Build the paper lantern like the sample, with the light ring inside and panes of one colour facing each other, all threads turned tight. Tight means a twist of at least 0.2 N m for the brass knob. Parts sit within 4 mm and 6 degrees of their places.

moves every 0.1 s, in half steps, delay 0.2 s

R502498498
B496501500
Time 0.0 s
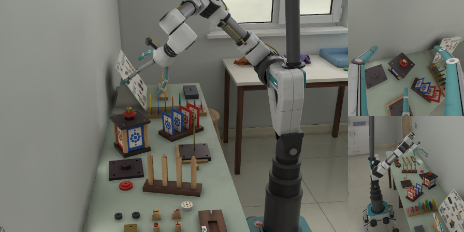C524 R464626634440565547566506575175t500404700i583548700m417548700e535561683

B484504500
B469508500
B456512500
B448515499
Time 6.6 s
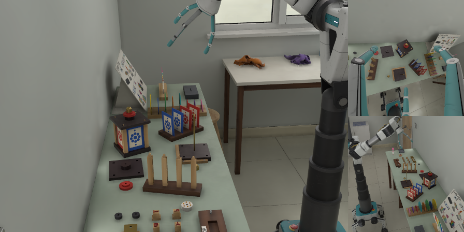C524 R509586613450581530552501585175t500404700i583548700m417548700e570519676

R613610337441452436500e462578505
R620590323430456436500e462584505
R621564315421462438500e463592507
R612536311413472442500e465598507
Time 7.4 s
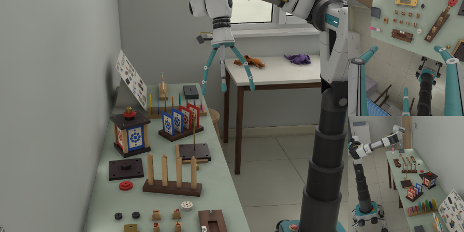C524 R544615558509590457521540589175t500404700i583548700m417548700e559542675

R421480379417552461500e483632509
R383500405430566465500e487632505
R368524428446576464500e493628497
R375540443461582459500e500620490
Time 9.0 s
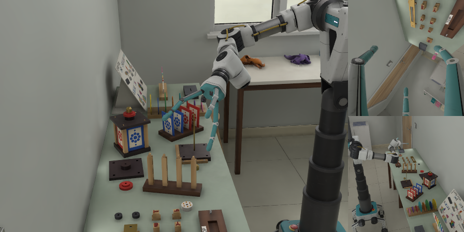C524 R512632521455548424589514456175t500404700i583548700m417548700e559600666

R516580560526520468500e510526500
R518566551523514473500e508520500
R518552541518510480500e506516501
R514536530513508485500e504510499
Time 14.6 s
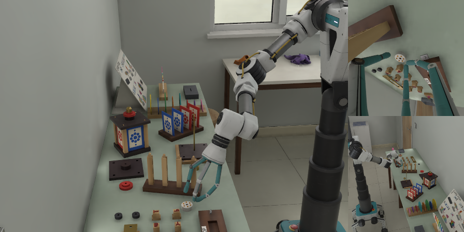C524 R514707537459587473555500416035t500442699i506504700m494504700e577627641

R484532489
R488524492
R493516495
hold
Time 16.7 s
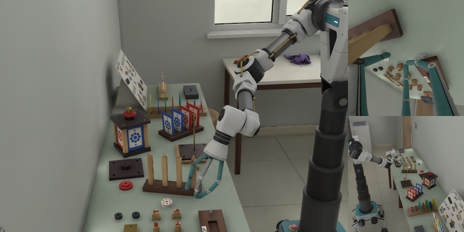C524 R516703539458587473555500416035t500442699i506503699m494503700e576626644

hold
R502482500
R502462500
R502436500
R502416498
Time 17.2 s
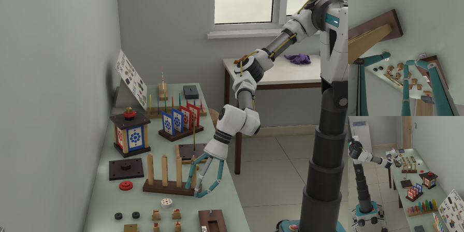C524 R516702539458587473555500416035t500442699i506503699m494503700e576626644

R502412498
R502418498
R502436500
R502454500
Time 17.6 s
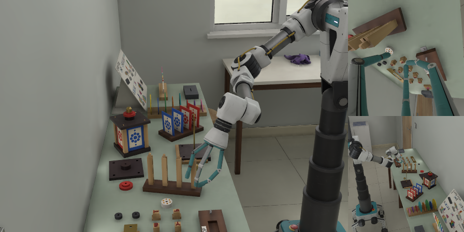C524 R516691539458587473555500416035t500442699i506503699m494503700e573623646

R502472500
hold
hold
hold
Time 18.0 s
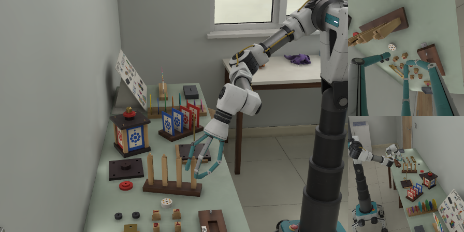C524 R516684539459587473555500416035t500442699i506503699m494503700e571620647

hold
hold
B500506500
B500518500
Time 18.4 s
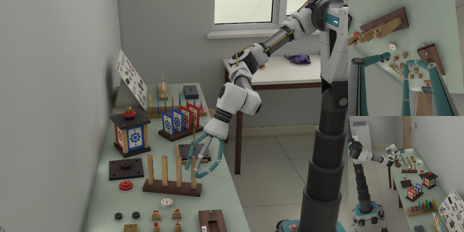C524 R516683539459587473555500416035t500442699i506503699m494503700e571619647

B500533500
B500540500
B499537500
B499522500
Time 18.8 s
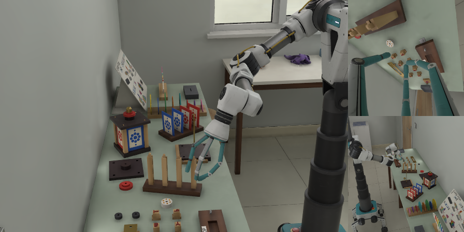C524 R516683534459587472555499416035t500442699i506503699m494503700e571619639

hold
hold
hold
hold
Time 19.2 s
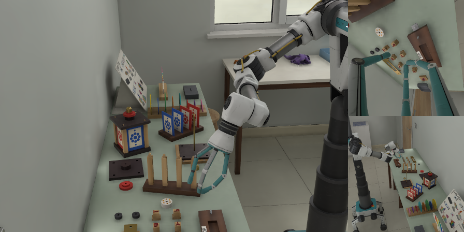C524 R517684518458587474555501416035t500442699i506503699m494503700e572619629

hold
hold
hold
hold
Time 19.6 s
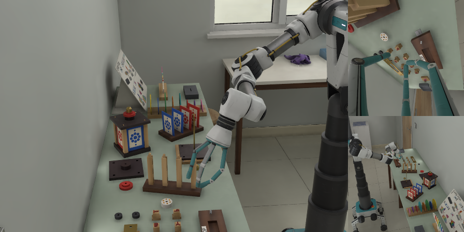C524 R517683524459587472555499416035t500442699i506503699m494503700e572619632

hold
hold
hold
hold
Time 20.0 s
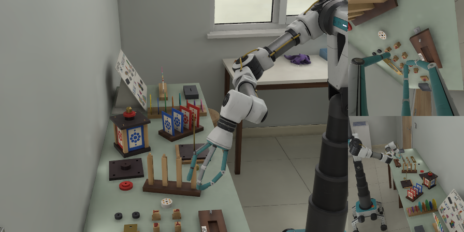C524 R517683522459587473555500416035t500442699i506503699m494503700e572619630

hold
hold
R497500496498504502500
R491508496498510502500
R473534499497516505500
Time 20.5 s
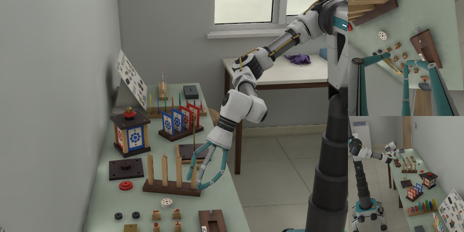C524 R517683522459587473555500416035t500442699i506503699m494503700e572619630

R457562510497520507500
R443580532497522507500
R437584553498522509500
R439572571498522509500
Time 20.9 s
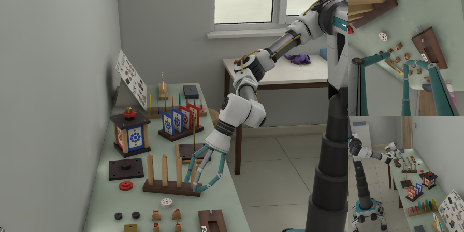C524 R513687523455586475549500413035t500442699i506503699m494503700e573621628

R444558580497520507500
R456544576497516507500
R464536566497514505500
R476528543499510504500
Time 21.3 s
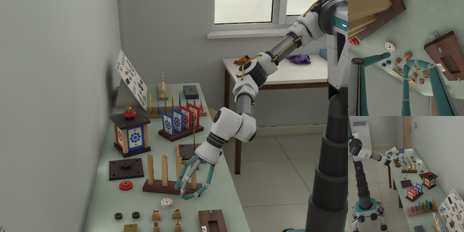C524 R503699532449584479538500408035t500442699i506503699m494503700e576626630

R483522528499508504500
hold
R497508505
hold
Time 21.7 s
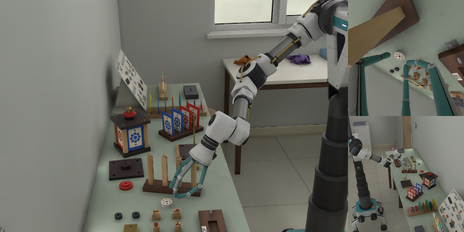C524 R498704541446582481532500405035t500442699i506503699m494503700e577629635

hold
R502498498
hold
hold
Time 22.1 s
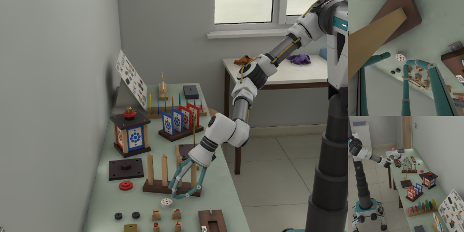C524 R497706542445582482531500405035t500442699i506503699m494503700e577629635

R495508495
R488518490
R483530487
R479534486500502498500
R477536488
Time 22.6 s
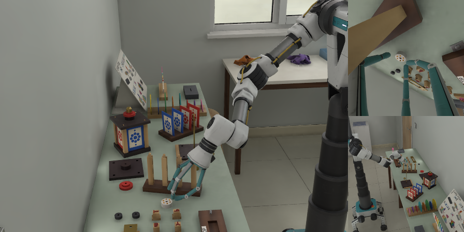C524 R496707541445582482531500405035t500442699i506503699m494503700e578629634

R480532490
R483526495
R487518496
R492510500
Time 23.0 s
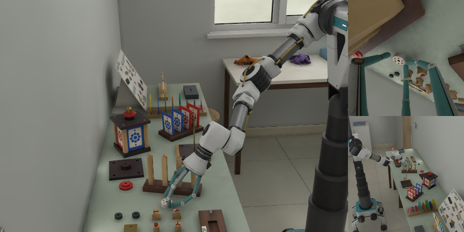C524 R492713539446582482531499405035t500442699i506503699m494503700e580629627

hold
hold
R502500500i500500501
hold
hold
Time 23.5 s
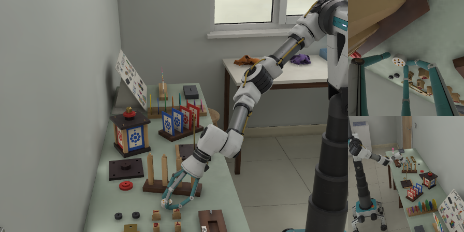C524 R490715539446582482531499405034t500442699i505503699m494503700e581629624

Rt500508500i501501501
Rt500506501
Rt500506501i502502501
Rt500505501i503502501
Rt500506500i504502501
Rt500506500
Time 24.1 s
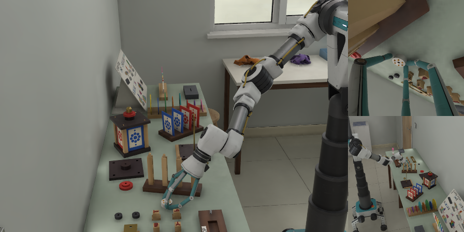C524 R491715539446582482531499405030t500449700i505503699m493503700e581629624

Rt500506500
Rt500506500i505501501
Rt500505500
Ri506500502
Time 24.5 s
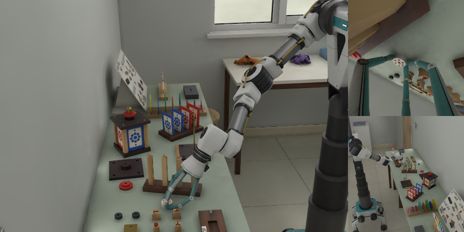C524 R490715539446582482531499405026t500455700i505503699m494504700e581629624

Rt500504500i505499502m502497499
Ri504498502m502496499
Ri503499501m503495498
Rm503495498
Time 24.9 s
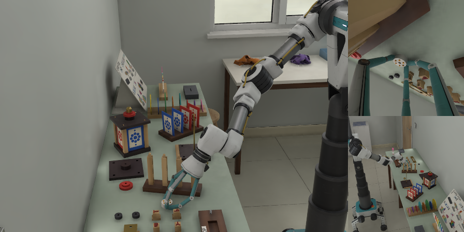C524 R490715539446582482531499405025t500457701i505504699m494504700e581629624

R502498500
R502484500m503495498
R504464499
R504434499m501500500e471478530
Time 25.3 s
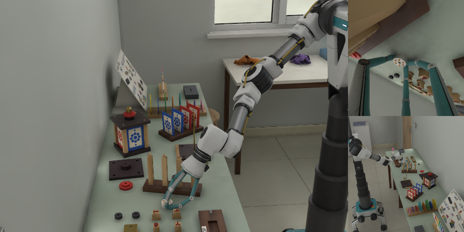C524 R490715539446582482531499405025t500457701i505503699m494503700e581629624

R504404501i499499500m499500501
R505380507
R505364513502500500500t500503500i499498499m499498500
R508354521502502500500m499497499
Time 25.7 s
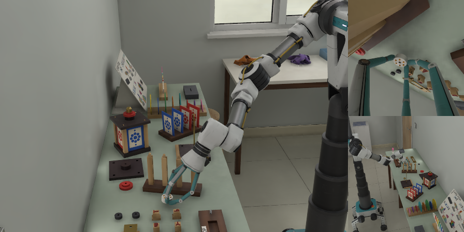C524 R491709539446582482530499405026t500457701i508504700m495504700e577627628

R512352530m500496499
R517356546502504500500e462456567
R520364561502504498500e466458574
R526378579502506498500e472464585
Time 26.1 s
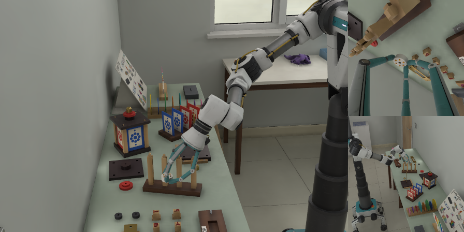C524 R491686542446582483530500405026t500457701i507504700m493504700e571621637

R531394596502508498500e482472593
R536416611501510496500e492482604
R540434622501512496500e501490610
R542454630501512496500e511496616
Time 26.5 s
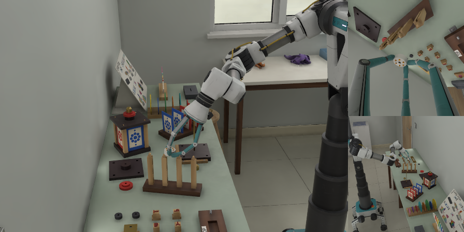C524 R494669552446583484528500404026t500457701i507504700m493503700e567615650

R543470636503512495500
R544482638503512495500
R546492640503512495500
R546500640501512496500
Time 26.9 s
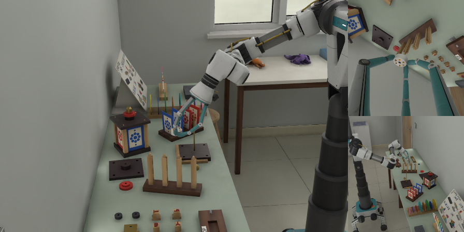C524 R501658574447584488521499402026t500457701i507504700m493503700e568614668

R544502640501512496500
R546506640501512496500
R544508638501512496500
R542510632503512495500
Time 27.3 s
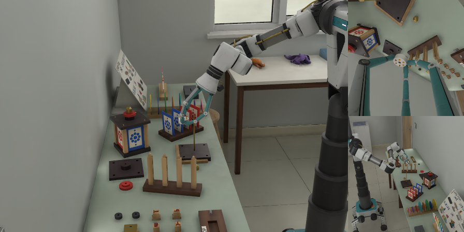C524 R508658596448585491515499401026t500457701i507504700m493503700e574615687

R540510622502510498500
R535512605502510498500
R530514588502508498500
R522516561502506498500
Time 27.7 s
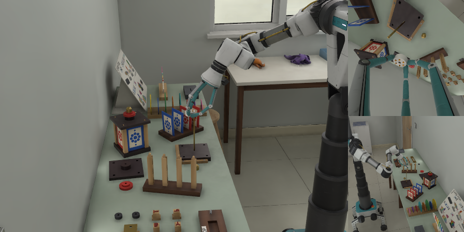C524 R514660618449586495509500400026t500457701i507504700m493503700e584615704

R514516538502504498500e525488536
hold
R504506507
hold
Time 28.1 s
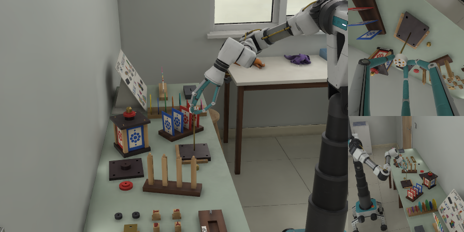C524 R518662629450587497506500400026t500457701i507504700m493503700e591613713

hold
hold
hold
hold
R502502500501500504500
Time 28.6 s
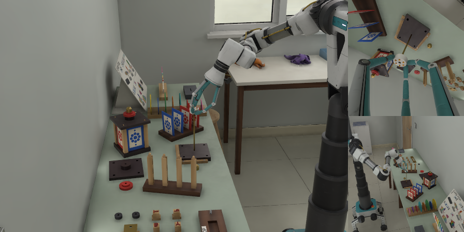C524 R518663631451587498505500400026t500457701i507504700m493503700e591613714

R502508500501500506500
R502512502
R502514500501500504500
R502514500
R502514500
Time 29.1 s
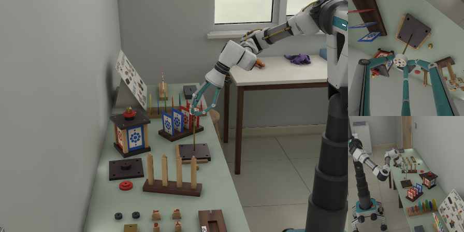C524 R518665631449586498505501400026t500457701i507504700m493503700e592614715

hold
hold
hold
R504498497
